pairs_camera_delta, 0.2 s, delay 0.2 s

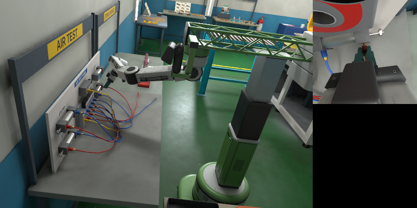R -393 -141 1887, -59 70 41, 4 -48 88, 14. Base. Camera 953, 12 -87 -49

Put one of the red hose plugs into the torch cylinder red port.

position x=-21 y=-3 z=-1 rotation rx=+0.1 ry=-0.3 rz=+0.3 grip=-14 | base forward=+0 left=+0 turn_left=+0.0
